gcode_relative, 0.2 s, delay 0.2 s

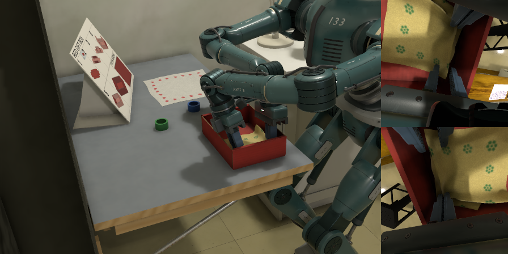R 336 88 806, 6 17 -98, -3 -98 -17, 2. L 436 79 813, -20 27 -94, 3 96 27, 23. Base. Camera 919 1026 1488, -30 -82 -49, -92 37 -7

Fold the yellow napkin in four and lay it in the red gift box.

T1 G91 G1 X0.0 Y0.0 Z0.0 A0.0 B0.0 C0.0 S3.9
